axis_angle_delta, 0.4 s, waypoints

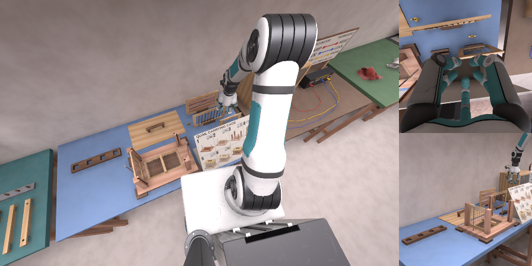R 558 -93 272, 10 -4 -99, -76 -65 -5, 35, tips 0 -26 146, 24 -8 147, 15 20 146, -15 21 146, -25 -8 147. Base. Camera 7 173 1004, 49 -10 -87, -19 -98 0

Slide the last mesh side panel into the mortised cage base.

position: 1.8 -5.7 -5.6; rotation: 0.12 0.18 -0.98 28.4; gripper: 3.5; index: 0.0 0.0 0.0; middle: 0.1 0.0 0.0; ring: 0.0 0.0 0.0; little: 0.0 0.0 0.0
base: 0.0 0.0 0.0
